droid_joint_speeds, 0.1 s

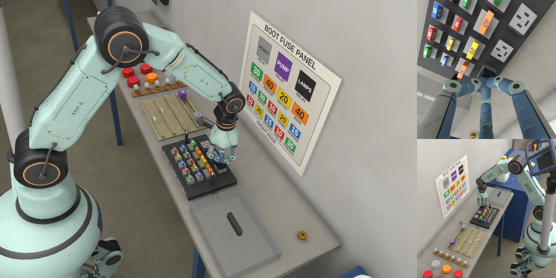R joints 6 25 102 1 46 -6, 482 -50 956, 1 0 -100, 100 -1 1, 0, tips 0 -8 144, 6 3 144, -7 3 143. Torso joints 278. Base. Camera 61 -675 1753, 37 63 -69, 89 -44 7

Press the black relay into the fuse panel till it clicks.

[0.00, -0.06, -0.03, 0.00, 0.09, 0.00, 0.67, 0.000, 0.000, 0.000, 0.000, 0.000, 0.000, 0.000, 0.000, 0.000, 0.001, 0.000, 0.000, 0.00]
